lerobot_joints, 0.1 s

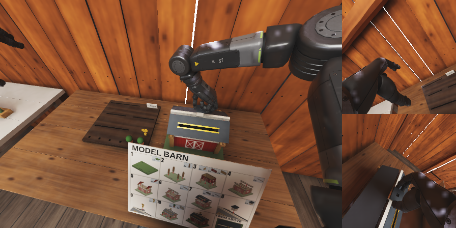R joints 115 18 -120 88 -73 102 -14, 464 -157 1045, 4 7 -100, -28 -96 -7, 33, tips 14 24 126, 23 72 125, 3 72 124, -10 40 66, -22 39 60. L joints 144 92 -102 122 85 -64 26, 407 369 1287, 49 -9 -87, -85 15 -50, 89, tips 15 6 124, 23 -97 127, 7 -99 126, -10 -40 66, -21 -39 60. Torso joints 339. Base. Head -4 46. Camera 77 -3 1430, 68 -5 -73, -7 -100 0
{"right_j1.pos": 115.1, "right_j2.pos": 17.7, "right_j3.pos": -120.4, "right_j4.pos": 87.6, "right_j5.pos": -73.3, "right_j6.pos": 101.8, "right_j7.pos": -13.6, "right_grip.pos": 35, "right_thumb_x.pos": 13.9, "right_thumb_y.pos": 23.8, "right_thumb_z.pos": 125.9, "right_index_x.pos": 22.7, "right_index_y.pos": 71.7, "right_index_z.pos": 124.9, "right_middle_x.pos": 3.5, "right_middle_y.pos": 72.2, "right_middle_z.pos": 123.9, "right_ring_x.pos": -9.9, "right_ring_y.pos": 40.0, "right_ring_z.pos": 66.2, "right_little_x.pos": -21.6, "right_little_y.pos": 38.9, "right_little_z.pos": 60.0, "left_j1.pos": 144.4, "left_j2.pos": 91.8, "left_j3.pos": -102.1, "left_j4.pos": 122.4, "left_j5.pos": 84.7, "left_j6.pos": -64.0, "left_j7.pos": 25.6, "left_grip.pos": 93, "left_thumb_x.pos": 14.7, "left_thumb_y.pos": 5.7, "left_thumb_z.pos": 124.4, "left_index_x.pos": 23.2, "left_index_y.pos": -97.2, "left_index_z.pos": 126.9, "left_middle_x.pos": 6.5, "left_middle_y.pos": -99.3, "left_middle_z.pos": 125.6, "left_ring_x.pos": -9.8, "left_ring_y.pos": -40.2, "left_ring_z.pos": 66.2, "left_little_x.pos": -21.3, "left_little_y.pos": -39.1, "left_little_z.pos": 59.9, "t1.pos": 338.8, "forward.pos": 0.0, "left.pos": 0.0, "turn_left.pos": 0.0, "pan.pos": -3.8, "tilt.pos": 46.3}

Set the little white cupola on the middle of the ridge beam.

{"right_j1.pos": 115.0, "right_j2.pos": 17.7, "right_j3.pos": -120.4, "right_j4.pos": 87.7, "right_j5.pos": -73.3, "right_j6.pos": 101.7, "right_j7.pos": -13.6, "right_grip.pos": 19, "right_thumb_x.pos": 13.9, "right_thumb_y.pos": 36.8, "right_thumb_z.pos": 123.9, "right_index_x.pos": 22.0, "right_index_y.pos": 65.0, "right_index_z.pos": 123.3, "right_middle_x.pos": 3.5, "right_middle_y.pos": 66.2, "right_middle_z.pos": 122.9, "right_ring_x.pos": -10.0, "right_ring_y.pos": 40.1, "right_ring_z.pos": 66.0, "right_little_x.pos": -21.4, "right_little_y.pos": 39.7, "right_little_z.pos": 59.5, "left_j1.pos": 143.8, "left_j2.pos": 91.6, "left_j3.pos": -102.4, "left_j4.pos": 123.2, "left_j5.pos": 84.0, "left_j6.pos": -63.7, "left_j7.pos": 26.8, "left_grip.pos": 91, "left_thumb_x.pos": 14.7, "left_thumb_y.pos": 2.7, "left_thumb_z.pos": 124.3, "left_index_x.pos": 23.5, "left_index_y.pos": -101.6, "left_index_z.pos": 124.8, "left_middle_x.pos": 6.5, "left_middle_y.pos": -97.3, "left_middle_z.pos": 125.6, "left_ring_x.pos": -9.8, "left_ring_y.pos": -40.2, "left_ring_z.pos": 66.3, "left_little_x.pos": -21.0, "left_little_y.pos": -39.1, "left_little_z.pos": 60.1, "t1.pos": 338.8, "forward.pos": 0.0, "left.pos": -0.1, "turn_left.pos": 0.0, "pan.pos": -3.8, "tilt.pos": 46.3}
